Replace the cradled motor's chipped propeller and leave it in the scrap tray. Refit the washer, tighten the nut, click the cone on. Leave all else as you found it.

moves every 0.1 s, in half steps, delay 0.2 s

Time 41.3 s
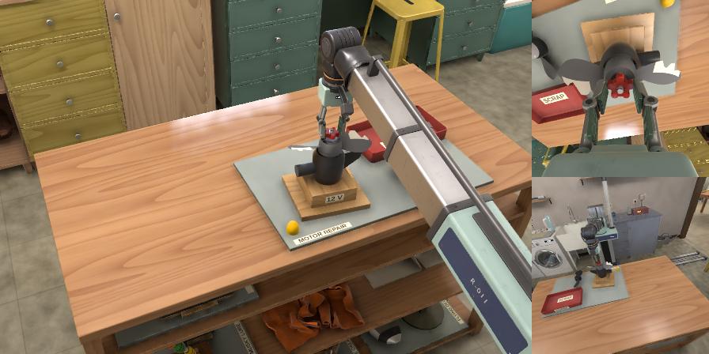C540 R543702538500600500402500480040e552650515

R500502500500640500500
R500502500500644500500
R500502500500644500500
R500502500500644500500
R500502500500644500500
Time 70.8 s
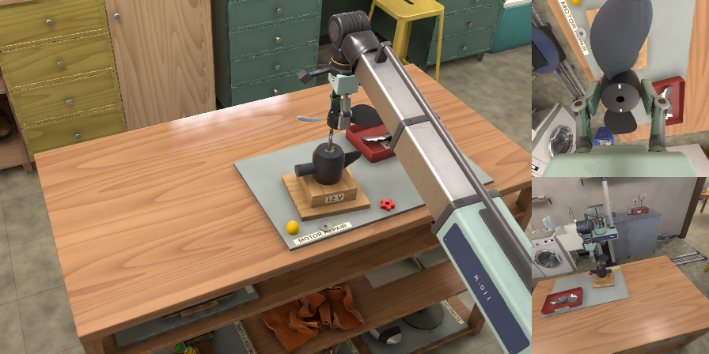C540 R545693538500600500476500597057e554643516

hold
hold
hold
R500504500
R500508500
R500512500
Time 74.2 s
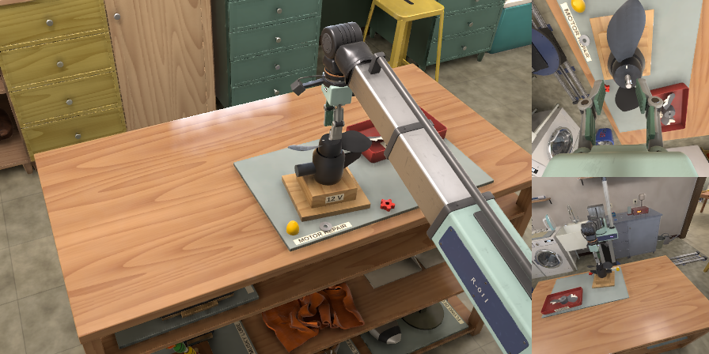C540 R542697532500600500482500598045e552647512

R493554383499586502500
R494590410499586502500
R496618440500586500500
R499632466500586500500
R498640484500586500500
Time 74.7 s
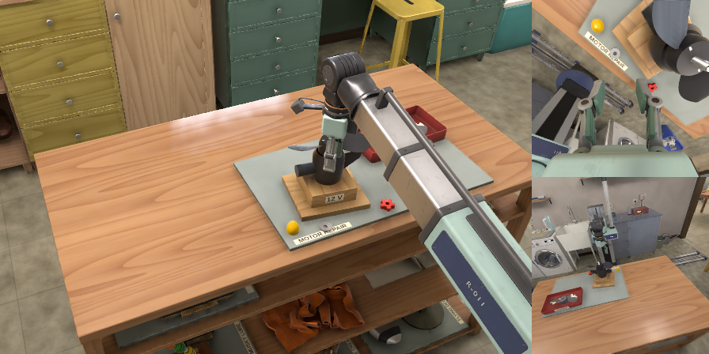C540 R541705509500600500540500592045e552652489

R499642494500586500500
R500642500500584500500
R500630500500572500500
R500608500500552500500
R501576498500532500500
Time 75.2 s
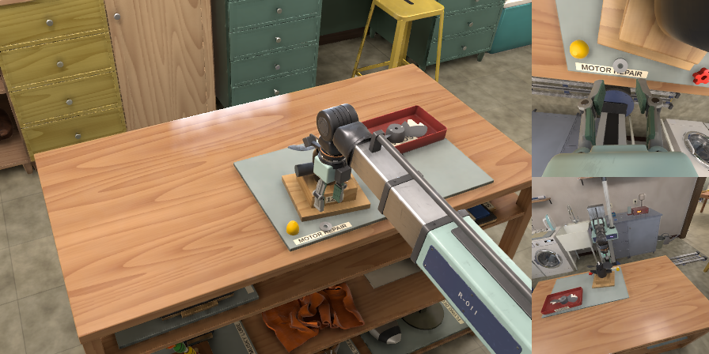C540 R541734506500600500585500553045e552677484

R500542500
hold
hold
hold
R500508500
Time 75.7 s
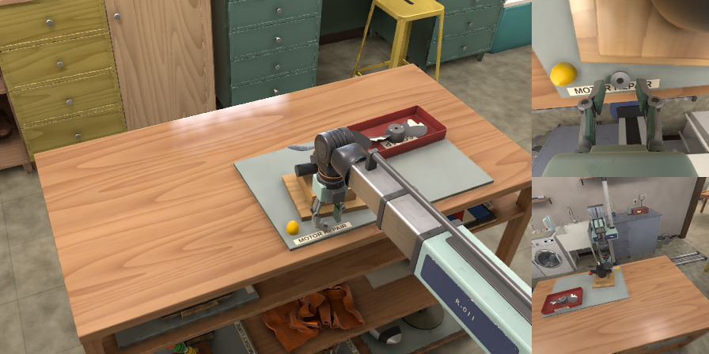C540 R541747506500600500593500536045e552690484

R500518500
R500522500
R500520500
R500512500
hold
hold
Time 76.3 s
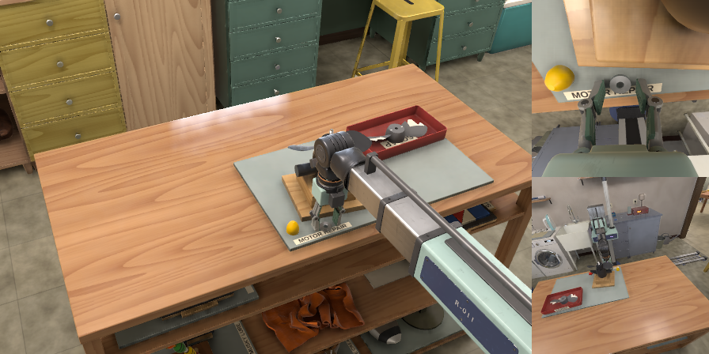C540 R541750506500600500593500536045e552692484

R500502500500500500460
R500502500500500500460
R500500500500500500460
R500500500500500500462
hold
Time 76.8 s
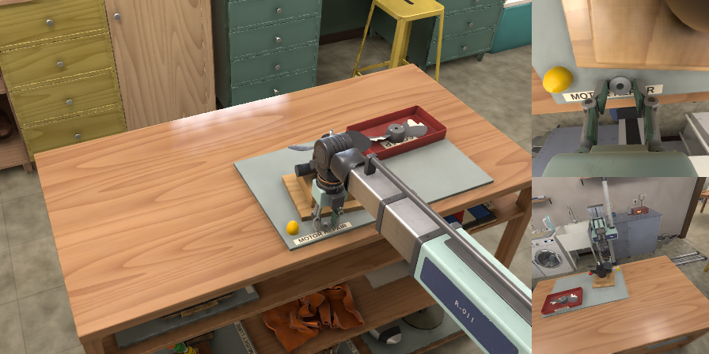C540 R541751506500600500593500536031e552693484

hold
R500496500
R500482500
R500462500
R500432500
R500404500
R500384500
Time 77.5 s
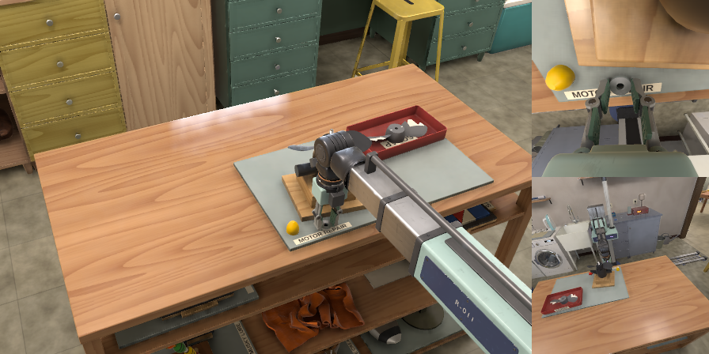C540 R541749506500600500593500536031e552691484

R501374503
R502370508
R502368516
R502370526
R503372535
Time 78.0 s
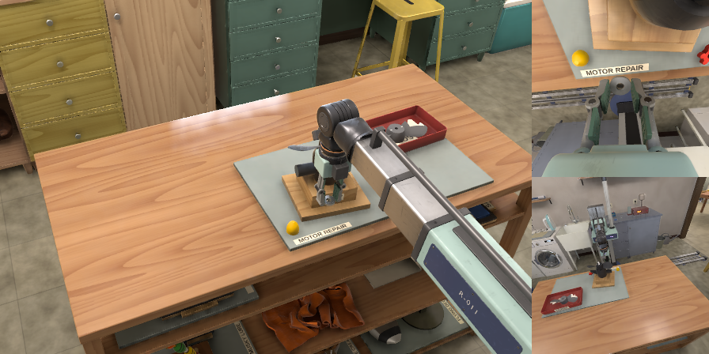C540 R541726507500600500593500536031e552672485

R504380553
R504392570
R504414591
R506438607
R506470611
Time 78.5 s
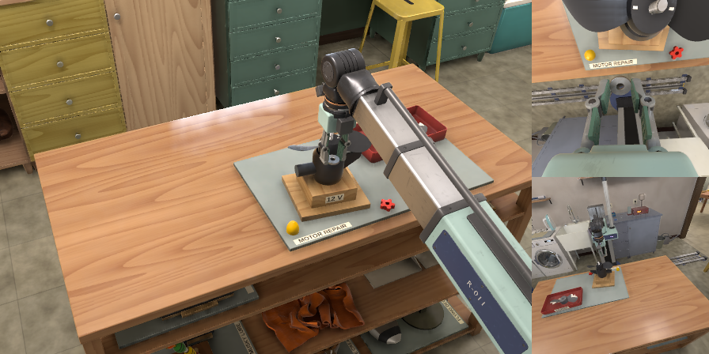C540 R542700515500600500593500536031e552650493

R507498603
R505518573
R503526543
R501520517
R499512504
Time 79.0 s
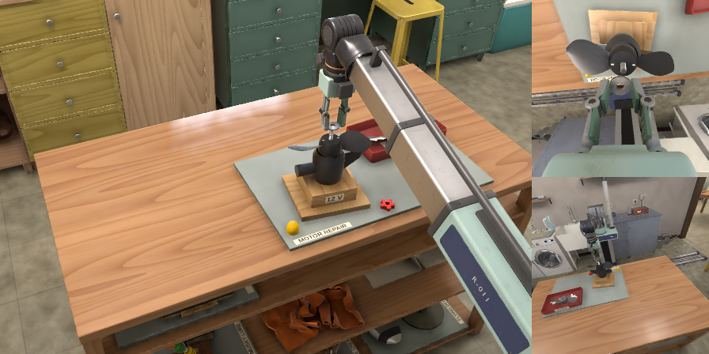C540 R543694536500600499593500536031e552644514

hold
hold
hold
R500504500
R500508500
R500512500
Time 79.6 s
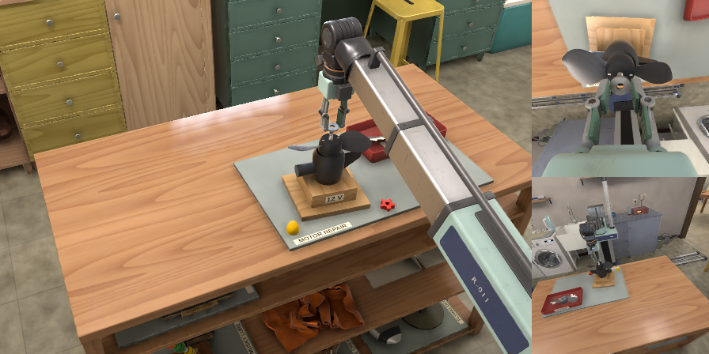C540 R543697538500600500593500536031e552646515

R500516500
R500526500
R500538500
R500538500
R500532500
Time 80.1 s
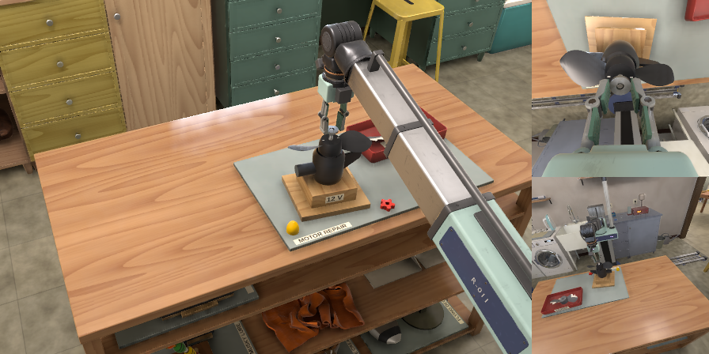C540 R543699538500600500593500536031e552648515

hold
hold
R500502500
hold
hold
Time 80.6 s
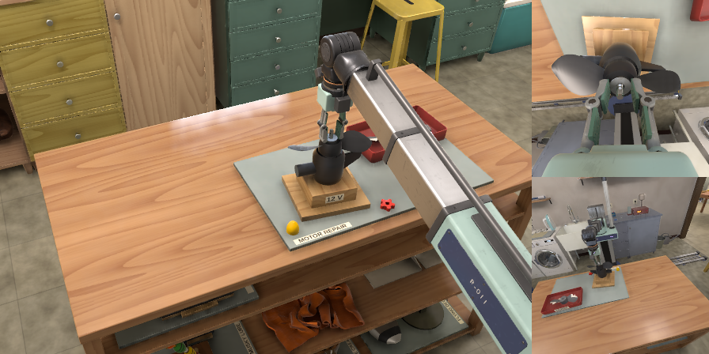C540 R543705538500600500593500536031e552653515

R500502500500500500514
hold
hold
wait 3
R500486500500500500505
R500464500
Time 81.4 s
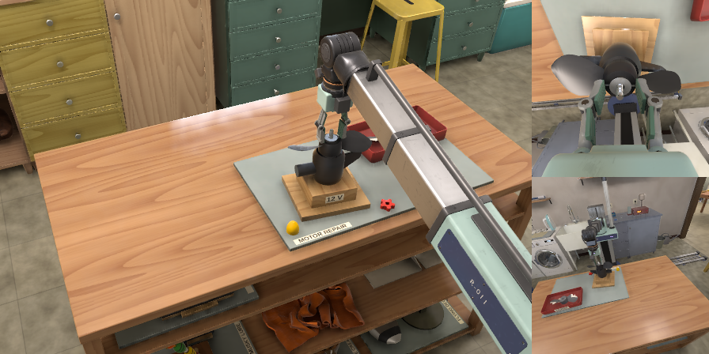C540 R543705538500600500593500536045e552654515

R507438497500492500500
R518418495500478500500
R542422487500458500500
R571444480500438500500
R597478473500424500500
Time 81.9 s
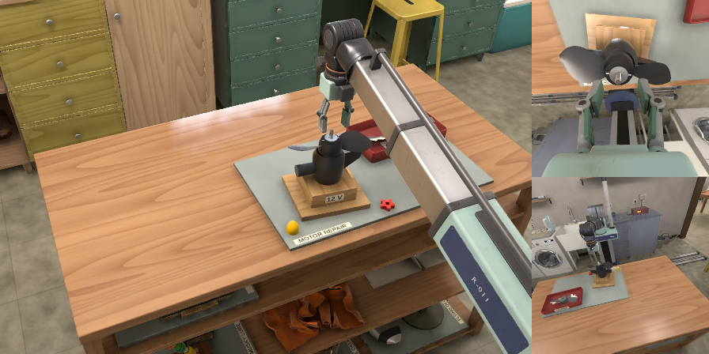C540 R544695537500600500591500542050e553646515

R610508467500416500500
R613532467500412500500
R607552468500412500500
R596572470500412500500
R583590476500412500500
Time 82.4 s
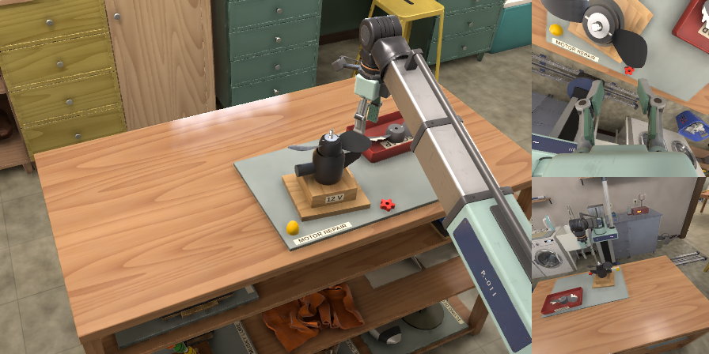C540 R564693532500600500556500583050e569642509

R566604479500412500500
R550614485501412498500
R537620488501412498500
R526624493501412498500
R518626495500414500500
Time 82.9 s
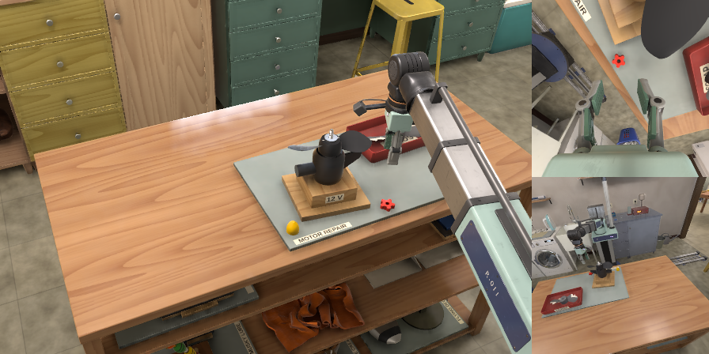C540 R579713527499600500496500600050e584659504

R508626498500416500500
R504616498500430500500
R501598498500450500500
R500568500501470498500
R500538500
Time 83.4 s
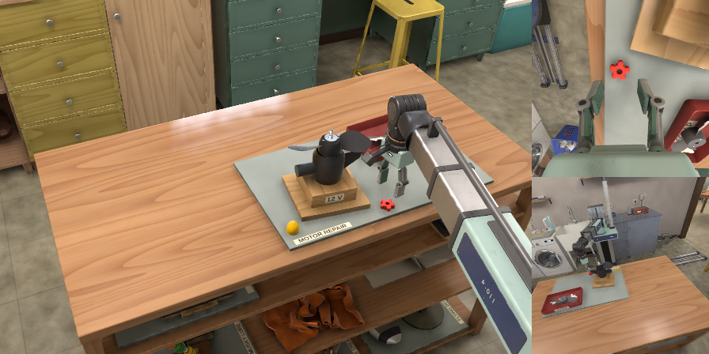C540 R582738526500600500442500582050e587681502

hold
hold
hold
R500514500
R500526500
R500532500
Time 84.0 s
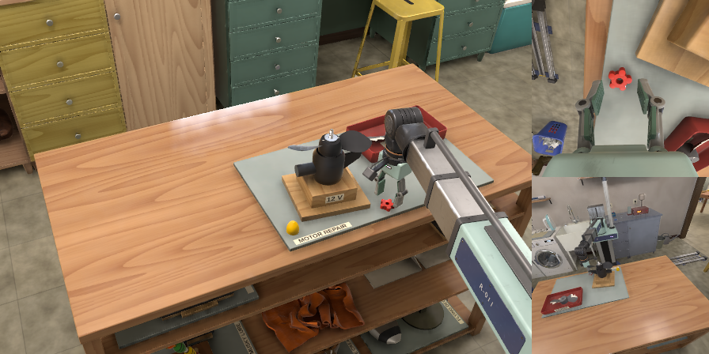C540 R582745526500600500435500576050e587688502

R500528500
R501518498
R500510500500500500460
R500504500500500500460
R500502500500500500460
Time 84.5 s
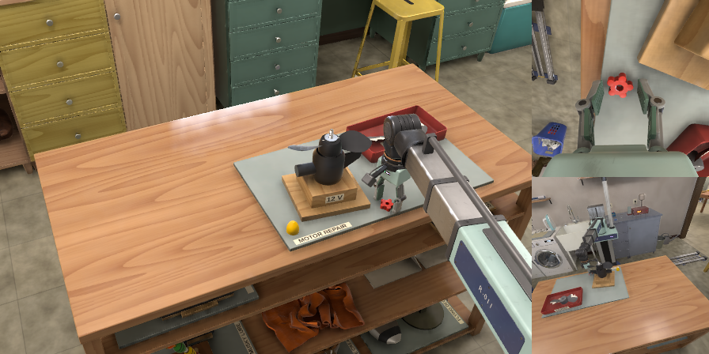C540 R582750526500600500435500576050e587693502

R500500500500500500460
R500500500500500500464
hold
R500496500
R500480500
R500456500500498500500
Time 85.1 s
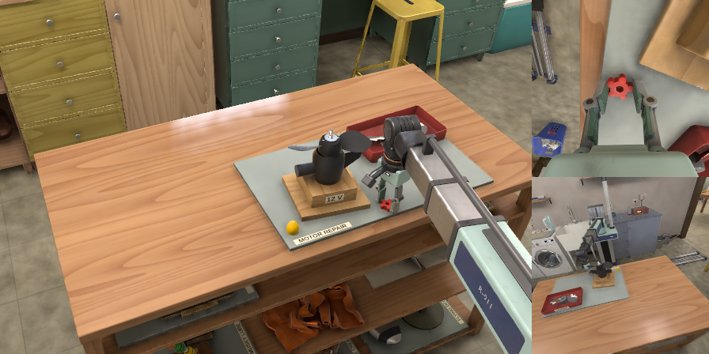C540 R582751526500600500435500576036e587693502

R500422500500488500500
R500392500499476502500
R500370500499462502500
R500358500500454500500
R493356503500448500500
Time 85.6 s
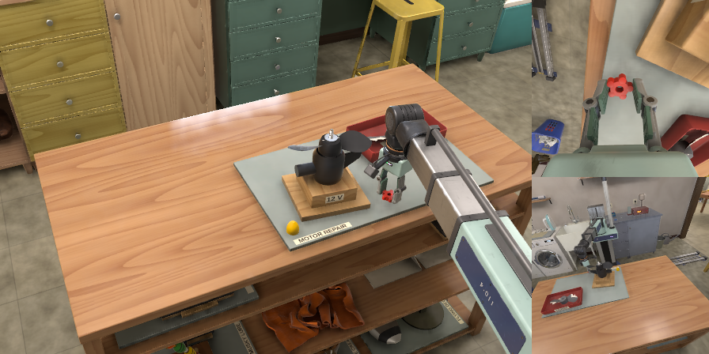C540 R582740526500600500431500572036e587684502

R482356505500444500500
R462364511500444500500
R441372516500442500500
R417390524500444500500
R398410531500444500500
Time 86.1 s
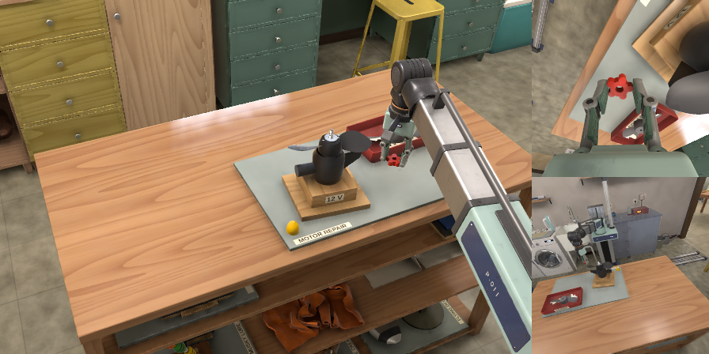C540 R580711527500600500410500544036e585659503

R380436536500444500500
R369458539500444500500
R370482537500444500500
R380502534499448502500
R414518525499460502500
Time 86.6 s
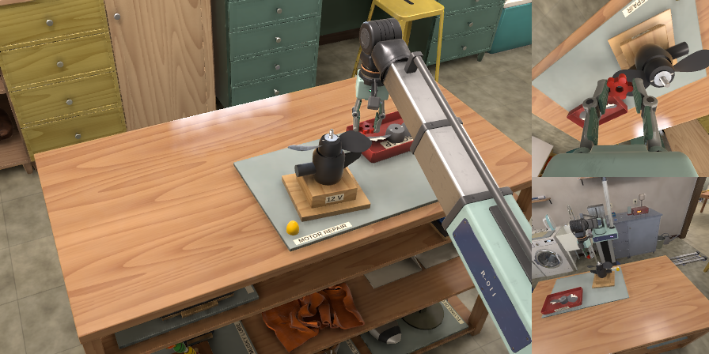C540 R560693533500600500400500505036e567643510

R450528515499474502500
R480524506
R494512501502494501500
R497504501
hold
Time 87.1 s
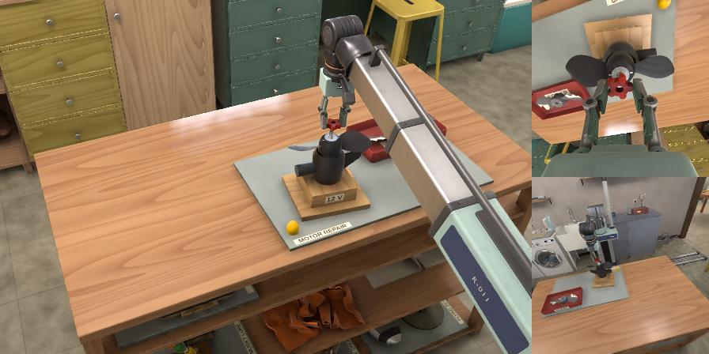C540 R543696538500600499402500478036e552645515

hold
R500504500
R500508500
R500512500
R500514500
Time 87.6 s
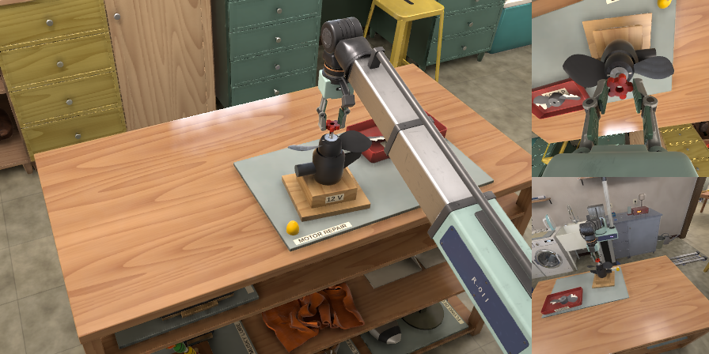C540 R542696538500600500403500477036e552646515

R500518500
R500524500
R500524500
R500520500500502500500
R500512500500510500500
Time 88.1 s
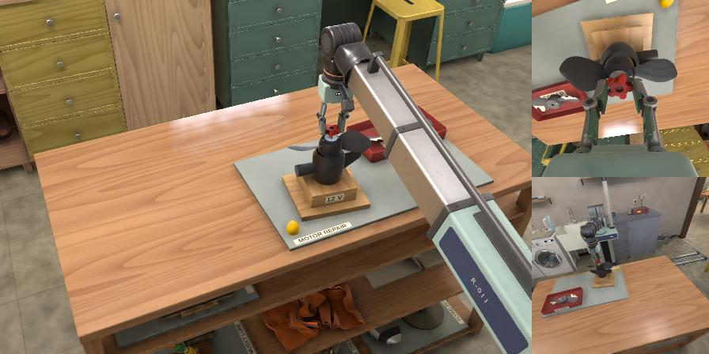C540 R542700538500600500403500477036e552649515

R500506500500526500500
R500502500500564500500
R500502500500602500500
R501502503500632500500
R502502501500644500500
